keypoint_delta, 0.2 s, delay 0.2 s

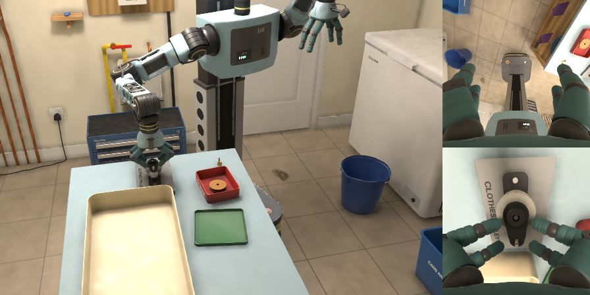R -224 792 1204, 0 100 0, 98 0 18, 34, tips 19 -25 110, 19 25 110, -19 25 110, -19 -25 110. L 321 438 1380, 0 100 0, -83 0 -56, 112, tips 19 66 131, 19 -66 131, -19 -66 131, -19 66 131. Base. Camera 859, 0 52 86, 100 0 0

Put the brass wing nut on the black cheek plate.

R545478521505501500496501499t500502499i500497499m500498499r500502499 L500500500500500500500500500
